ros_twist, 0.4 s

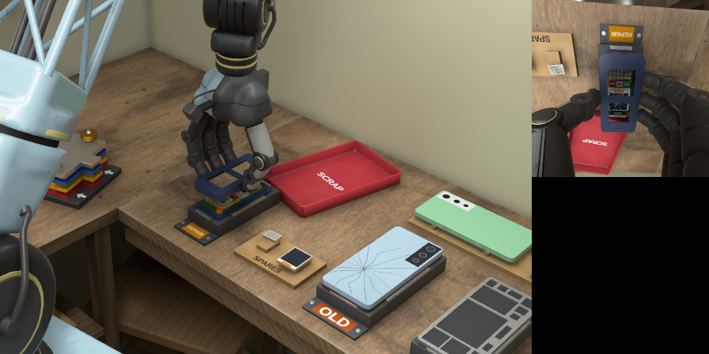R 671 153 79, 0 2 -100, 15 99 2, 49, tips 0 -37 175, 30 35 178, 0 35 178, -30 35 178. Camera -268 -545 806, 70 47 -53, 57 -82 2

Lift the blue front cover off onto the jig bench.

twist: {linear: {x: 0.033, y: 0.007, z: 0.000}, angular: {x: 0.00, y: 0.00, z: 0.00}}
gripper: {position: 0.034}
thumb: {thumb_x: 0.000, thumb_y: -0.005, thumb_z: 0.002}
index: {index_x: 0.000, index_y: 0.003, index_z: 0.000}
middle: {middle_x: 0.000, middle_y: 0.003, middle_z: 0.000}
ring: {ring_x: 0.000, ring_y: 0.003, ring_z: 0.000}
